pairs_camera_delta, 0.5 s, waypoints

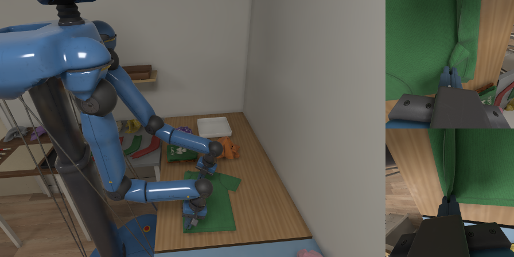R -21 414 969, -28 83 49, 96 20 20, 5. L 42 259 1183, -28 73 62, -89 -43 11, 5. Camera 895, -5 -85 -53

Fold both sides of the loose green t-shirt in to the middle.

R: position x=+3 y=+6 z=+4 rotation rx=-0.4 ry=-1.7 rz=+2.7 grip=-5 | L: position x=+10 y=+17 z=+10 rotation rx=+0.1 ry=+4.2 rz=+6.6 grip=+2
